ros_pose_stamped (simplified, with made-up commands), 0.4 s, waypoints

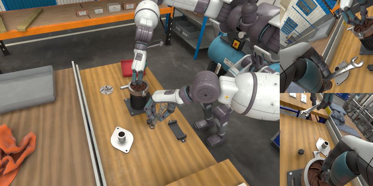R 785 1 897, 1 -2 -100, 64 77 -1, 3, tips 22 46 152, 30 67 154, 6 72 154. L 818 300 942, 21 3 -98, -70 70 -13, 10, tips 21 -43 153, 30 -73 154, 6 -74 154. Base. Camera 1071 723 1528, -27 -68 -68, -93 36 2
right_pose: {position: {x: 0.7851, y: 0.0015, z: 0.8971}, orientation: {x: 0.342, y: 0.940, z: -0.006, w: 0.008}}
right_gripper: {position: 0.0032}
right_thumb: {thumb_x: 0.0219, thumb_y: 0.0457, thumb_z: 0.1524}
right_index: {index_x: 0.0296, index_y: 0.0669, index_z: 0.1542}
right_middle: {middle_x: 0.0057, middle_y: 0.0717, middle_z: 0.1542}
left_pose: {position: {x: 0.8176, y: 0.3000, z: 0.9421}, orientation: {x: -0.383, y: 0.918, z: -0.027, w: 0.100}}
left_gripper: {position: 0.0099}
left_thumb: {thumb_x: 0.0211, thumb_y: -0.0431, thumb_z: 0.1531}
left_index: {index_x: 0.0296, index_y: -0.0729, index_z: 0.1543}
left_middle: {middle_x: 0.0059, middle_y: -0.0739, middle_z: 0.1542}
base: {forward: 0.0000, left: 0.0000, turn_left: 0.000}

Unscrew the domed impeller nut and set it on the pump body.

right_pose: {position: {x: 0.7861, y: 0.0005, z: 0.9032}, orientation: {x: 0.342, y: 0.940, z: -0.009, w: 0.004}}
right_gripper: {position: 0.0000}
right_thumb: {thumb_x: 0.0213, thumb_y: 0.0550, thumb_z: 0.1492}
right_index: {index_x: 0.0296, index_y: 0.0616, index_z: 0.1522}
right_middle: {middle_x: 0.0062, middle_y: 0.0665, middle_z: 0.1520}
left_pose: {position: {x: 0.8174, y: 0.3001, z: 0.9424}, orientation: {x: -0.383, y: 0.918, z: -0.027, w: 0.100}}
left_gripper: {position: 0.0000}
left_thumb: {thumb_x: 0.0229, thumb_y: -0.0604, thumb_z: 0.1473}
left_index: {index_x: 0.0293, index_y: -0.0618, index_z: 0.1503}
left_middle: {middle_x: 0.0061, middle_y: -0.0689, middle_z: 0.1522}
